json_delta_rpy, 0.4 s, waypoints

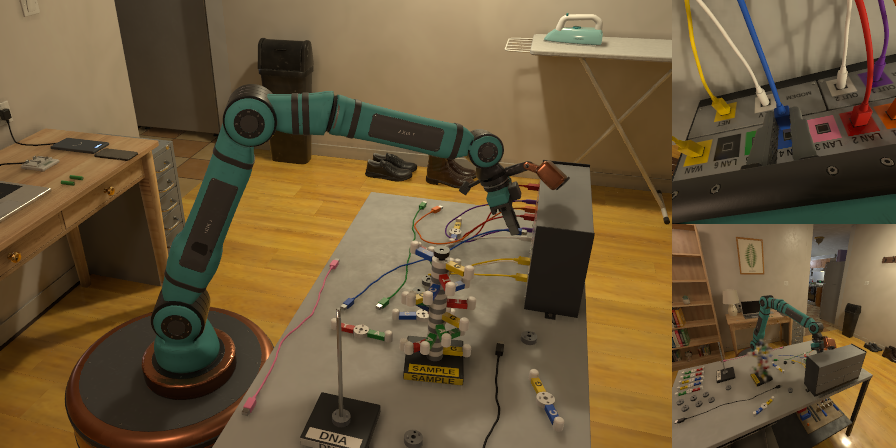R 888 271 122, 43 0 -90, 0 100 0, 15. Base. Camera 916 -1152 897, -29 83 -49, 95 32 -2

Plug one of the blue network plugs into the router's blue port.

{"arm": {"position": {"x": 6.3, "y": -0.5, "z": -1.5}, "rotation": {"roll": 0.0, "pitch": -0.2, "yaw": 0.2}, "grip": 0.00}, "base": {"forward": 0.1, "left": 0.1, "turn_left": 0.0}}
